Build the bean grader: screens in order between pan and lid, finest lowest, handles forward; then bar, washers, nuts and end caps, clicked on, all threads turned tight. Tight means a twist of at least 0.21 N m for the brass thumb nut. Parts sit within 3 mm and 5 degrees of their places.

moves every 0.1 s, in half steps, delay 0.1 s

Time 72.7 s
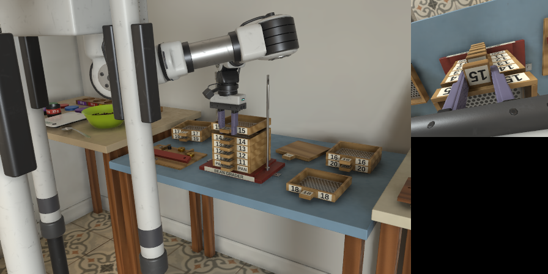C518 R514599562499600498419500559035e538518477

R500514500
R500510500500500500525
hold
hold
hold
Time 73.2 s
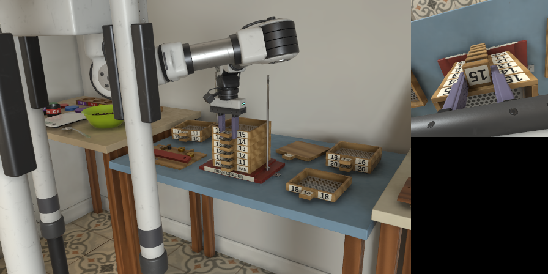C518 R515601562499600499419500559035e538521477

hold
hold
hold
hold
R499480496
R496460495e496472489
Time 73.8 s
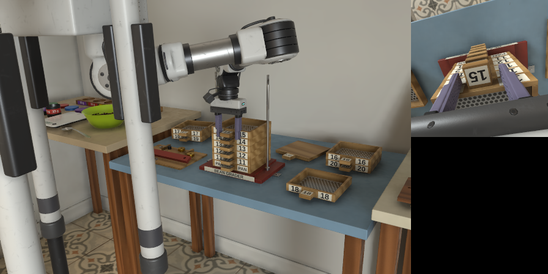C518 R515601561499600498419500558060e538520477

R498452494502500499500e495468485
R504456492505500496500e494472479
R522454486509500495500e494474460
R545452478511500494500e492474443
R573460472512500492500e492482429
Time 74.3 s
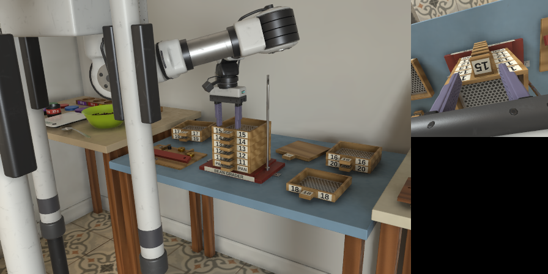C518 R517589559502600502419500558060e537512469

R591474470515500488500e490494425
R603490472515500488500e492508429
R604500476517500490500e492516435
R605510479517500490500e492524443
R606516481515500488500e494528453
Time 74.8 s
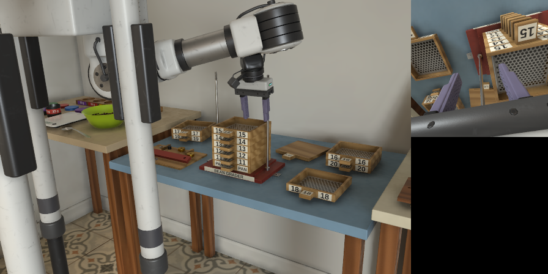C518 R542585551511598516419500558060e534514451

R606522488515500488500e497532469
R605528496513500489500e501536480
R603534503512502492500e506538498
R600540511508500493500
R597544516506500494500
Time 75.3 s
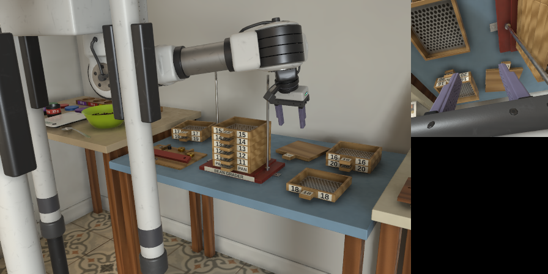C518 R570591550519594527419499559060e535524448

R595544521505500496500
R593546522503500497500
R594548524503500497500e513538555
R592550526503500497500
R590550527503500497500
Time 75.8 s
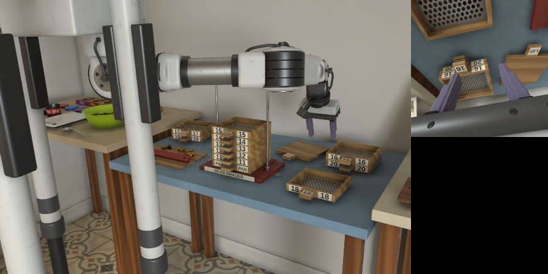C518 R595603555522593531419500558060e539536460

R581548524503500497500
R569546522
R544540516
R520532510501502497500
R506518504
